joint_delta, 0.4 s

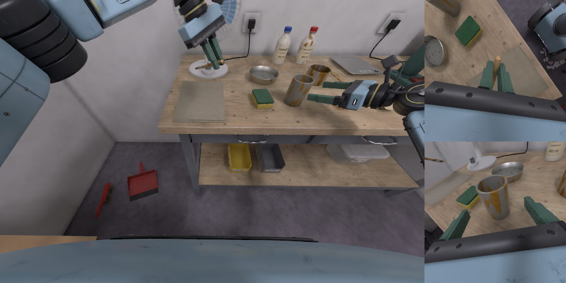R joints 21 53 -2 93 -80 55 -44, 550 -369 82, 71 63 -32, 66 -75 0, 110. L joints 101 10 -85 52 117 -86 84, 553 -11 170, -7 -46 -89, -64 70 -32, 11. Torso joints 227. Camera 97 1 354, 63 1 -78, 1 -100 0

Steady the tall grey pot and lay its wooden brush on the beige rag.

R450542569528543525505500 L483517407596391498383489
